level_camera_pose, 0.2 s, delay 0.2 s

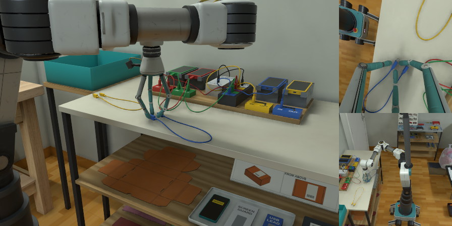R -59 382 974, 0 100 -1, 74 1 68, 25, tips 0 -19 200, 16 9 199, -16 10 199. Base. Camera 403, 0 36 93, 100 0 0
R485596494500600499574501568025t500500500i500500500m500500500 B500500500

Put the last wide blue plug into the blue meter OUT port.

R485597494500600500574500567023t500502500i498499500m502499500
